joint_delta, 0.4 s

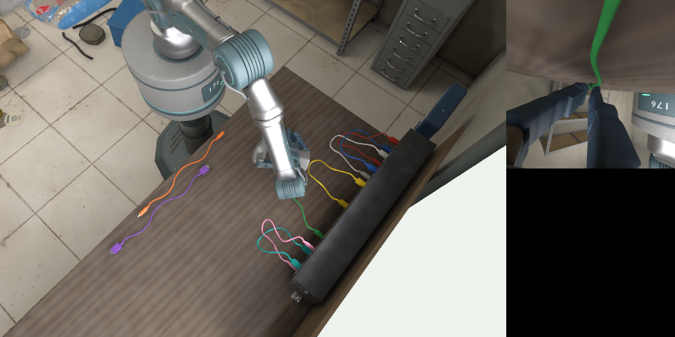R joints 25 67 82 -145 -88 27, 499 -62 33, -37 81 -45, -92 -36 11, 7. Torso joints 258. Base. Camera 658 -609 1067, -18 34 -92, 87 50 1

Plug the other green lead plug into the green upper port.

R500464520500486509501 B500500500
